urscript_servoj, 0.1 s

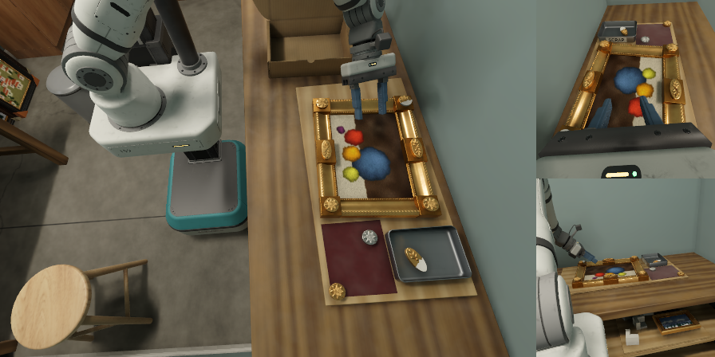R joints -95 44 92 120 -58 127, 170 612 95, 73 12 -68, 15 -99 -1, 50. Torso joints 508. Base. Camera 541 362 617, -39 -2 -92, 7 100 -6
servoj([-1.6603, 0.7716, 1.6087, 2.1004, -1.0189, 2.2084])
rq_move(139)
set_torso([0.508])
set_base([0.000, 0.000, 0.0000])

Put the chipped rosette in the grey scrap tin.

servoj([-1.7023, 0.8313, 1.5063, 2.0444, -1.0015, 2.1507])
set_base([0.000, 0.000, -0.0001])
